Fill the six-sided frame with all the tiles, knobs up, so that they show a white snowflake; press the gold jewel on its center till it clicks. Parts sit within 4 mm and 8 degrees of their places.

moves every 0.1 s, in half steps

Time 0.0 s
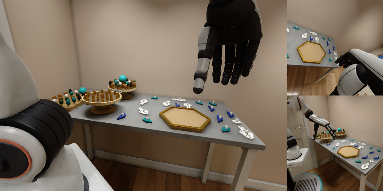C518 R548518342501600499569500572136t521485675i530648677m506649678r482650673l460647646e425452302

hold
Ri499500500m500498500
Ri497500500m500473498r500485502l500497502
Ri494500500m501437479r501441491l502469509
Ri493500499m502425446r502417458l509424494
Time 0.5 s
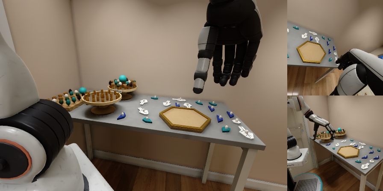C518 R548518342501600499569500572125t521485675i526649677m506613672r482622674l461636651e425452302

Rm503449440r503434425l510416453
Rm502480460r502472437l506450436
Rm501496486r501496470l501489454
Rm500499491l500502481
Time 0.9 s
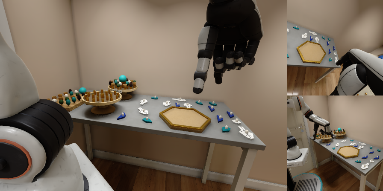C518 R548518342501600499569500572097t521484675i522643678m509562612r485557597l469554592e425452302

Ri500501500r500500497l501501494
R497496503t500506501i500496500l501501496
R493488507t500511501i500490500
R483484517t500513501i500488500
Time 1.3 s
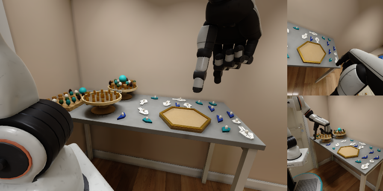C518 R547517342500600499569500572087t522491676i522637678m509562606r485557594l470556585e425453302

R475484526t500513500i500489500
R478490523t500512500i500488500
Rt500512500i500489500
Rt500512500i500489500
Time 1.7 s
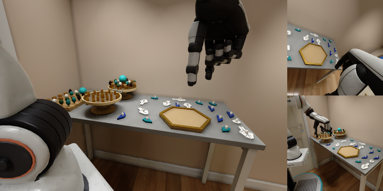C518 R543514347501600499569500572063t522507677i522621678m509562606r485557594l470556585e422454300

Rt500511500i500488494
Rt500509498i500488487
Rt500509493i501489480
Rt500510485i502490485
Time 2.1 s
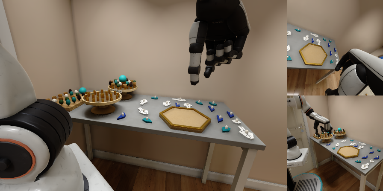C518 R543514346501600499569500572040t522522674i522604664m509562606r485557594l470556585e422454300

Rt500507487i502490493
Rt500504491i501490499
Rt501507492i500495500
Rt502511494i500495500
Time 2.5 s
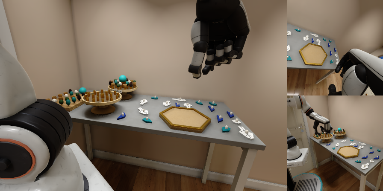C518 R543514346501600499569500572025t522531659i524592657m509561605r485557594l470556585e422454300

Rt502510496
Rt501507499
hold
hold
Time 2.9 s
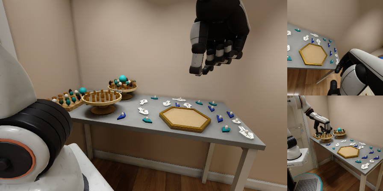C518 R543515346501600499569500572012t524542655i525590657m509561605r485557594l470556585e422454300

Rt500502500
hold
R500500503t500498499i500498499
R499502510t501503498i501494497m500500498r500501498l500500498
R499504524t501500500i500499500m500501500r500501500l501500500
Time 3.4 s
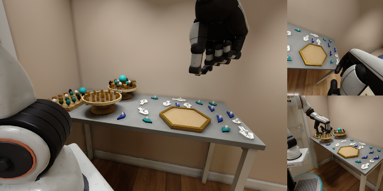C518 R543515348501600499569500572009t524544654i525587655m509561604r486557592l469556584e422453299

R499508541t500501501i500501501r500500501
R498512557t500500501
R496516574501498499500m500500501
R493520588
